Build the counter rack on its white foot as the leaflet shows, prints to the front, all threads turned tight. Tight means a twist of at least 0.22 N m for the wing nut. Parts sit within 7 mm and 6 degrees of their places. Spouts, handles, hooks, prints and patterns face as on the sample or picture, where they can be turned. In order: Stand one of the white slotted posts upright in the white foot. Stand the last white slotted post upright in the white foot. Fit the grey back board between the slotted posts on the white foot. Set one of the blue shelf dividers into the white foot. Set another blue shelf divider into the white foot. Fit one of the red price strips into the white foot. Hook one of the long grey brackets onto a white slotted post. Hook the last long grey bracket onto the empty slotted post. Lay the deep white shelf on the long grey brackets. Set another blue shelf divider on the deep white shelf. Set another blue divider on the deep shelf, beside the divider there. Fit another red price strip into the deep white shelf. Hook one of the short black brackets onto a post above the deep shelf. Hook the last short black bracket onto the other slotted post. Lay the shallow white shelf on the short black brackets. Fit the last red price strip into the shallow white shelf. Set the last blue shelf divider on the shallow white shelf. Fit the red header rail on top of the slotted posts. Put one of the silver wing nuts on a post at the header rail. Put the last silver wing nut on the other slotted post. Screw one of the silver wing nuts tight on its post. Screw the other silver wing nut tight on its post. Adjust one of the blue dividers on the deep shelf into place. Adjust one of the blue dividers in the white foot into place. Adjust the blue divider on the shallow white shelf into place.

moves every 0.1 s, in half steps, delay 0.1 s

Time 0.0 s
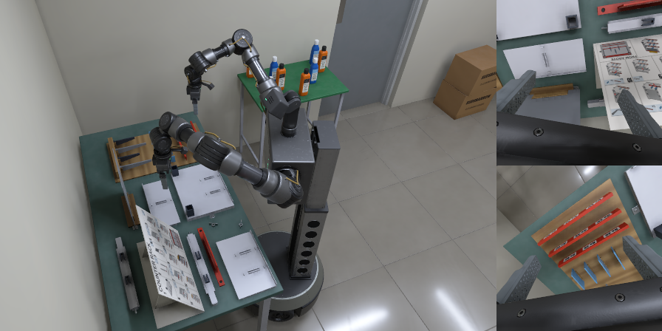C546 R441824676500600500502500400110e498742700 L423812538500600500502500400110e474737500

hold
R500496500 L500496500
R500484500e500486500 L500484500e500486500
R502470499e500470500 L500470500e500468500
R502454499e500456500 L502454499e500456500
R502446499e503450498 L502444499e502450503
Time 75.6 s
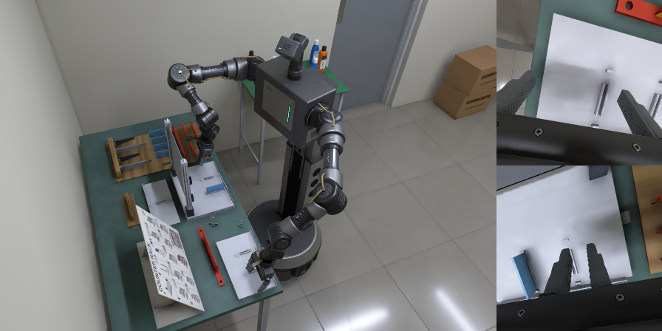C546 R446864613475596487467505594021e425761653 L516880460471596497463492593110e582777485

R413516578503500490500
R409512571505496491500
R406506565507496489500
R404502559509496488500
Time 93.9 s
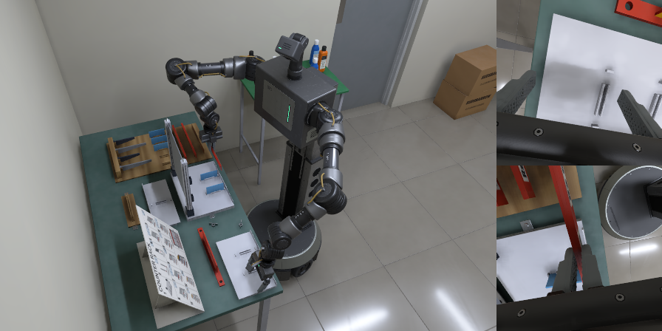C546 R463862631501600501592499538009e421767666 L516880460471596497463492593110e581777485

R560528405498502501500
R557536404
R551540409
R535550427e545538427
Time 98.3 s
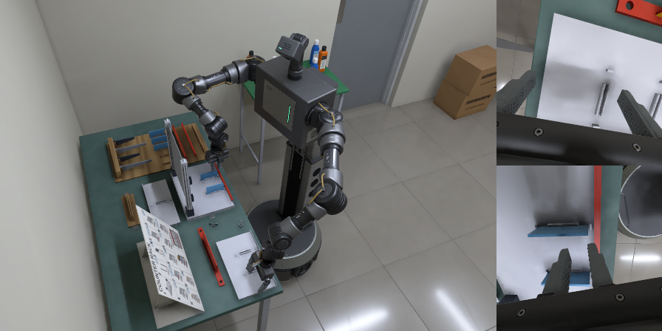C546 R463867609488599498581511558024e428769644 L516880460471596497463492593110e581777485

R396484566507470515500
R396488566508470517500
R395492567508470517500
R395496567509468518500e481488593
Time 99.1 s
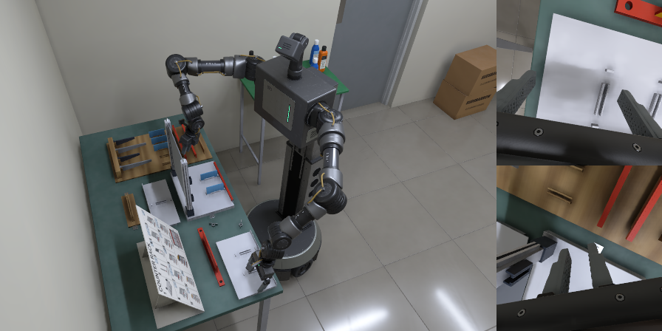C546 R424864633468595498548518586024e420764676 L516880460471596497463492593110e581777485

R398496526510464523500e500518568
R400494515507464522500e501516563
R397490502507466522500e504514550
R395486488507466525500e503508533
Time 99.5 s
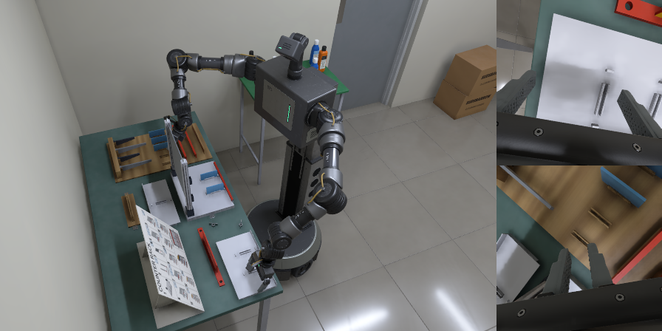C546 R403863639455589495523517596024e420766691 L516880460471596497463492593110e581777485

R391480474505466526500e504498518
R387480466505466526500e501500507
R387480456504466525500e501518507
R387482449505468526500e499526493
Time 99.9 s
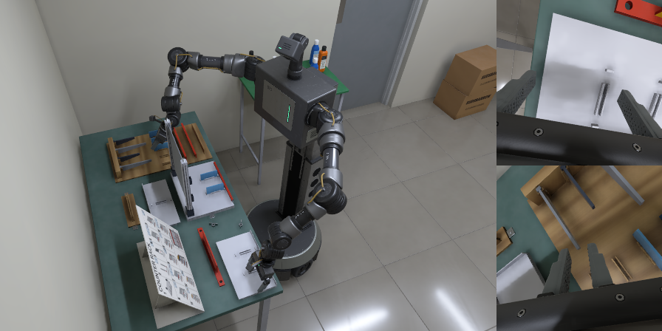C546 R382860635443581487498514599024e421766695 L516880460471596497463492593110e581777485

R389492445505468526500e496524475
R392504440505470526500
R409532445505472526500e500556454
R429558451507474525500e503574449
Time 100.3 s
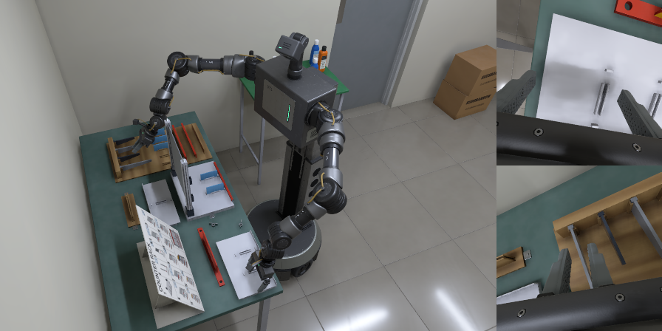C546 R359859625434572478476507597024e420771690 L516880460471596497463492593110e581776485

R458568469506482518500
R482558484503490510500
R498536491
R503516495498498501500
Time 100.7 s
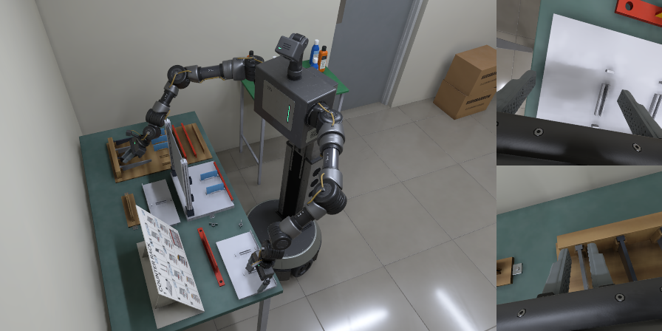C546 R348871619428564472463499593024e421785681 L516880460471596497463492593110e581777485

hold
hold
hold
R501514502
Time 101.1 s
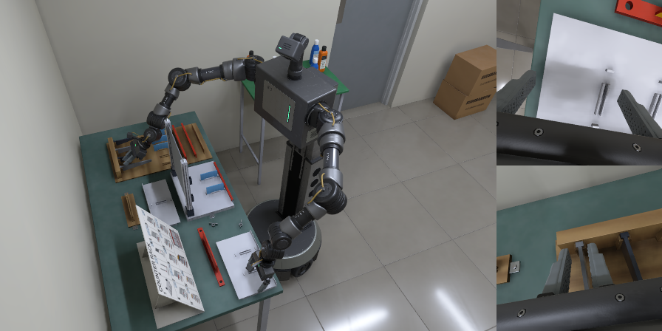C546 R349872618428564471462500593024e421785681 L516880460471596497463492593110e581777485

R503528500
R502540499
R502542499
R502538499e511538494
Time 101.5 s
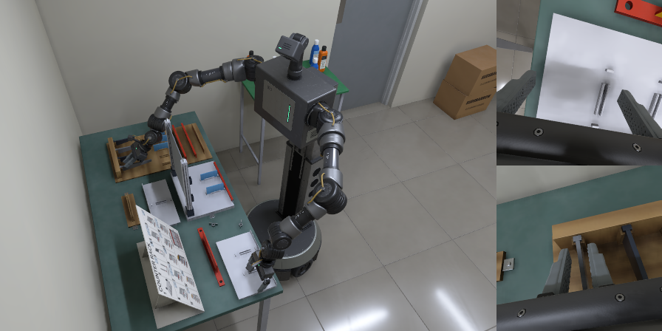C546 R349878618428564471463500593024e422789679 L516880460471596497463492593110e581777485

R502530499e510534500
R501518502
hold
hold
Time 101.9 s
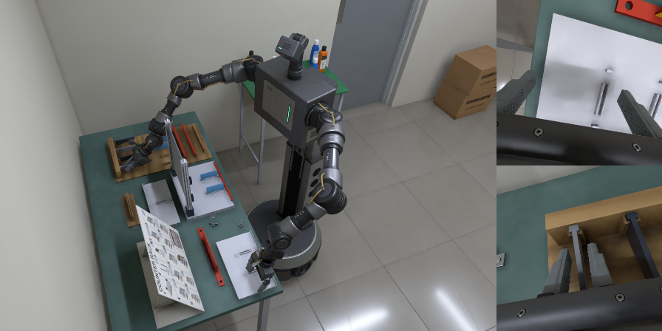C546 R349883618428564471462500593024e424795678 L516880460471596497463492593110e581777485

R500500500498500501476
hold
hold
hold
hold
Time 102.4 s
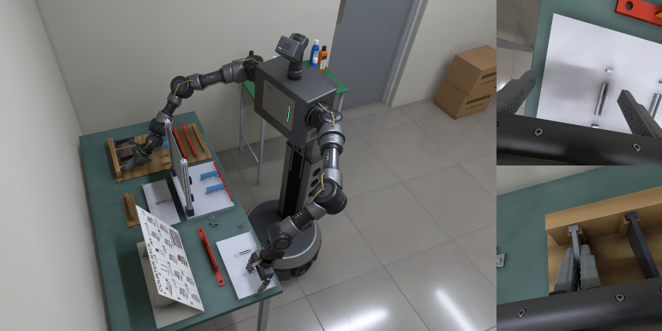C546 R349883618428563471462500593006e424795679 L516880460471596497463492593110e581777485

hold
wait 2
R500482500
R500466500
R500452500
